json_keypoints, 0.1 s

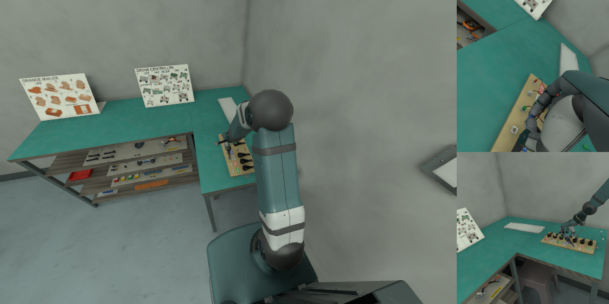R 623 13 78, 2 5 -100, 100 -8 2, 0, tips 18 36 106, 19 54 108, 6 44 63. Base. Head -14 49. Camera 16 154 746, 64 -16 -75, -25 -97 0
{"arm": {"points": [620.4, 6.1, 198.3, 613.4, 13.5, 78.3, 633.3, 11.9, 78.7], "thumb": [17.6, 36.2, 105.8], "index": [18.7, 54.5, 108.1], "middle": [6.2, 44.5, 63.1]}, "base": [0.0, 0.0, 0.000], "head": [-0.251, 0.855]}

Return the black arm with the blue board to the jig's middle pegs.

{"arm": {"points": [617.4, 6.2, 210.2, 610.3, 13.4, 90.2, 630.2, 11.7, 90.6], "thumb": [18.5, 40.4, 103.5], "index": [19.8, 49.2, 104.5]}, "base": [0.1, 0.0, 0.000]}
